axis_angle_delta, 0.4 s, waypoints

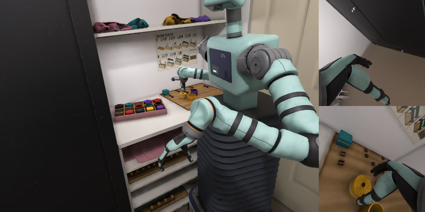R 67 -591 72, 0 0 -100, -39 -92 1, 70, tips 12 -2 105, 18 81 105, 3 80 105. L 416 310 163, 0 0 -100, -100 0 0, 81, tips 13 10 103, 18 -89 104, 3 -90 105. Base. Camera 554 799 590, -18 -90 -40, -97 24 -9

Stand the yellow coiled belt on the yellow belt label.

right position: 0.0 0.0 -1.0; gripper: 7.0; thumb: 0.0 0.0 0.0; index: 0.0 0.0 0.0; middle: 0.0 0.0 0.0
left position: 0.0 0.0 0.0
base: 0.0 0.1 0.0
